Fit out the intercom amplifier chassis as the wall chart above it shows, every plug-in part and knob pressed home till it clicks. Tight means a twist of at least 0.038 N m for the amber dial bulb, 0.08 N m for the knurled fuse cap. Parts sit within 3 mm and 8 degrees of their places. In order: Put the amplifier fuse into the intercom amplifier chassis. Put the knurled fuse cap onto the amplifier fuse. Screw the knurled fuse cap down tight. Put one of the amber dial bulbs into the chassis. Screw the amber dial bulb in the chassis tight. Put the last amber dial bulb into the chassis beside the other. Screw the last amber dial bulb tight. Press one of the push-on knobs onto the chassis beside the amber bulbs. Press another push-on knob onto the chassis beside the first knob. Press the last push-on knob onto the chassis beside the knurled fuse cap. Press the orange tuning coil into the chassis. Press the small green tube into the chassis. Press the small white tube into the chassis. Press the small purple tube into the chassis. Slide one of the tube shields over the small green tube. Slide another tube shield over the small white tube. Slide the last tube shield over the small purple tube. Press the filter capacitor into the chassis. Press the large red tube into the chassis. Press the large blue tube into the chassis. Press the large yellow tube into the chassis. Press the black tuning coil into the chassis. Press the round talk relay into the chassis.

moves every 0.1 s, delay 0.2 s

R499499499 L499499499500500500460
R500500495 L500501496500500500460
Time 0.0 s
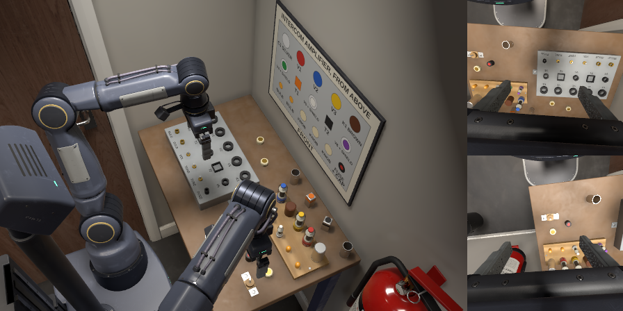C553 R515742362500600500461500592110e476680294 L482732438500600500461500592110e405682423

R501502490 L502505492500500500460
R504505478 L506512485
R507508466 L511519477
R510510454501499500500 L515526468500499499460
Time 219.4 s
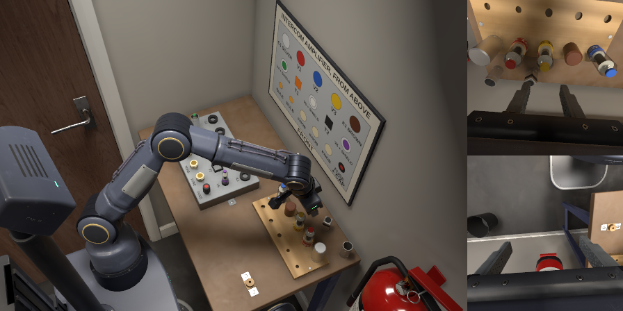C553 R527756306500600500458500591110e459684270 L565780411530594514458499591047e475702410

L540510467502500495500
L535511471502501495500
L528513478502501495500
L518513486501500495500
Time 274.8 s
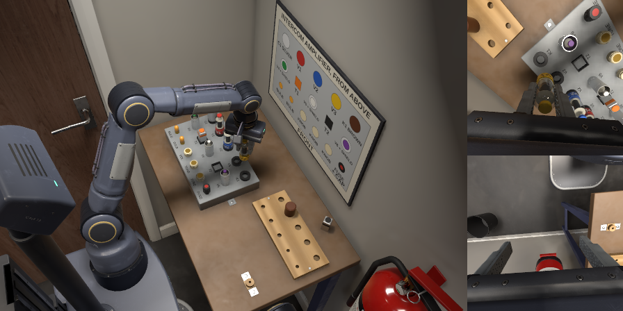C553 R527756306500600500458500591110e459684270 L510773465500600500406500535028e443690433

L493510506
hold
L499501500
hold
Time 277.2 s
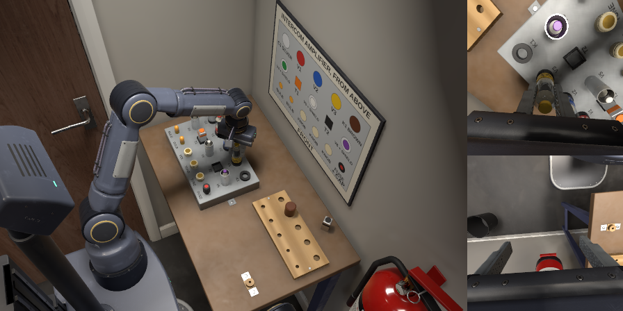C553 R527756306500600500458500591110e459684270 L507785468500600501406500535028e445692435

L499513499
hold
L499508499
L499504499
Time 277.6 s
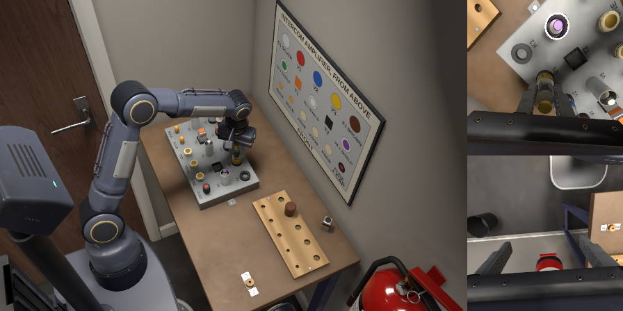C553 R527756306500600500458500591110e459684270 L507787468500600501406500535028e446693436

L498499499
L498498499
hold
hold
hold
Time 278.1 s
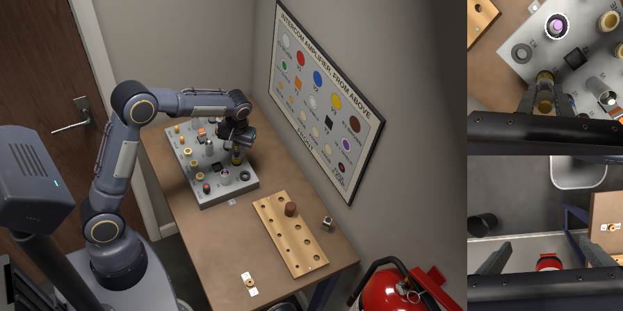C553 R527756307500600500459500591110e459684270 L507787468500600500406500535028e445693435

L499498499500500500514
hold
hold
hold
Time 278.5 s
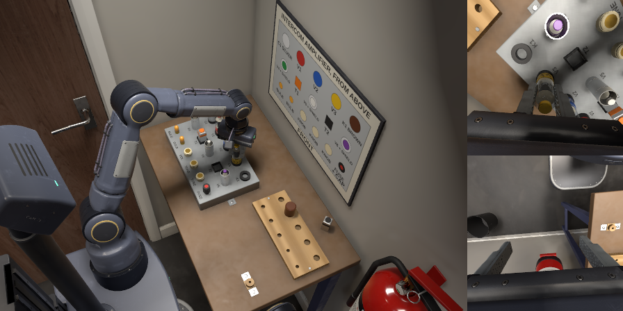C553 R527756306500600500458500591110e459684270 L507786468500600501406500535036e445692435

L499498500
L499493500
L499486500
L500475499
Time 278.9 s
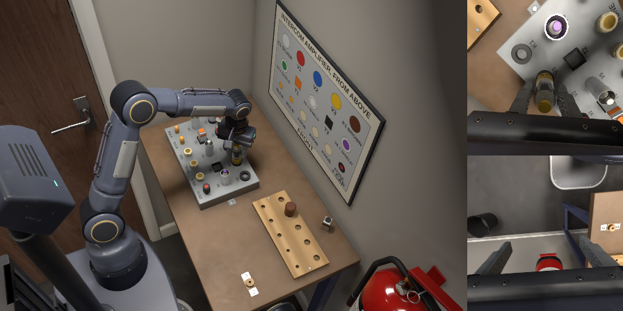C553 R527756306500600500458500591110e459684270 L507785468500600500406500535042e445692435

L500466499
L501467498501501499500
L506473495503501499500
L517484486505501499500
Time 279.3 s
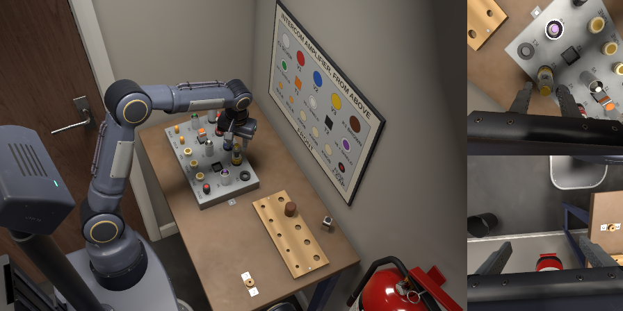C553 R527756306500600500458500591110e459684270 L508773468501600501406500535042e441690433

L528494477506502498500
L537503470507502497500
L542507466507502497500
L543510465506502497500
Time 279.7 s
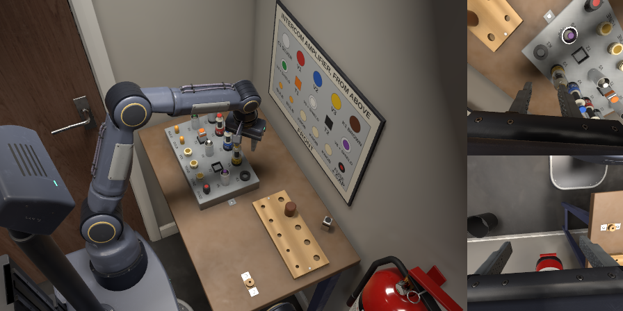C553 R527756306500600500458500591110e459684270 L518770460503600509407500538042e446689429

L544512465506502497500
L543513466507502497500
L542513466507502497500
L541513466506503496500
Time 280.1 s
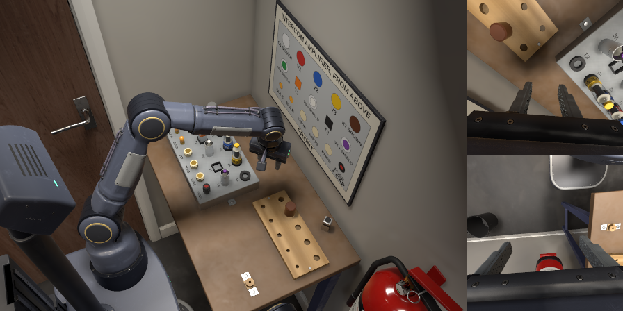C553 R527756306500600500458500591110e459684270 L537775445507598519408499540042e459693422

L542513467506503496500
L542513467506502496500
L542514467507502497500
L541514467507502496500
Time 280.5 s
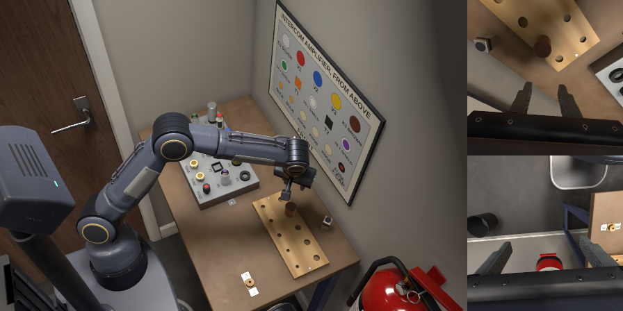C553 R527756306500600500458500591110e459684270 L555781431513595527410500543042e473701412

L540514468506502496500
L533512474506502496500
L526511479506502496500
L516509488504502497500
